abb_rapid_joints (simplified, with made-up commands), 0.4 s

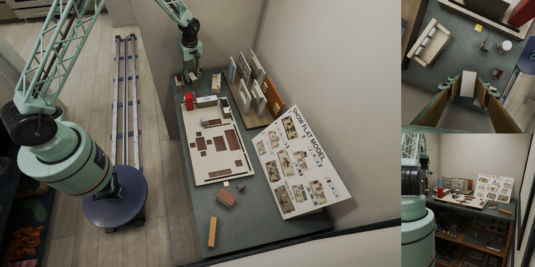R joints -28 47 97 0 36 108, 756 383 57, 0 0 -100, -98 -18 0, 51. Torso joints 176. Base. Camera 540 -605 949, 14 52 -84, 96 -28 -1
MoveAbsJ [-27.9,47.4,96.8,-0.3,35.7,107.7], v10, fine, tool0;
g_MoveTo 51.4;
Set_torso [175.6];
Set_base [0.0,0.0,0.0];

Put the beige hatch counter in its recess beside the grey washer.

MoveAbsJ [-27.8,47.1,96.9,-0.3,35.9,107.5], v10, fine, tool0;
g_MoveTo 26.2;
Set_base [0.0,0.2,0.0];
